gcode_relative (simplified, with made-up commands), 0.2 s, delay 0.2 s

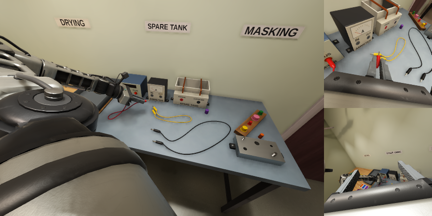R 291 100 578, 27 96 -7, 95 -27 -14, 110. L 339 524 92, 75 -24 -62, -30 -95 0, 11. Base. Head 50 42. Camera 94 64 498, 48 57 -67, 77 -64 0

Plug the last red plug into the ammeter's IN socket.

T2 G91 G1 X11.1 Y4.2 Z-2.8 A-0.1 B0.0 C8.3 S0.0
